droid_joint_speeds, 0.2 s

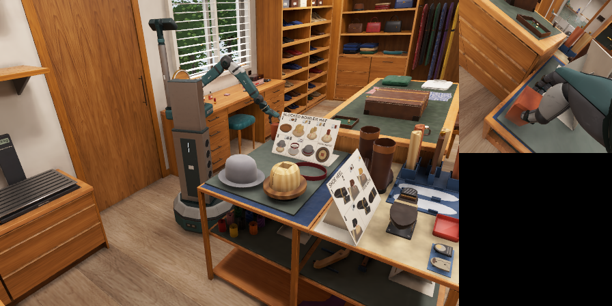R joints 84 44 102 -4 18, 151 -611 901, 19 -3 -98, -14 -99 0, 49, tips 15 14 124, 21 78 125, 4 78 125. Torso joints 674. Base. Camera -2011 -1126 1698, 84 35 -42, 36 -93 -6

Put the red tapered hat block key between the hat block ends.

[-0.01, -0.08, 0.04, 0.04, 0.00, 0.64, 0.000, 0.000, 0.000, 0.003, -0.005, -0.006, 0.000, 0.000, 0.000, 0.000, 0.000, 0.000, 0.00]
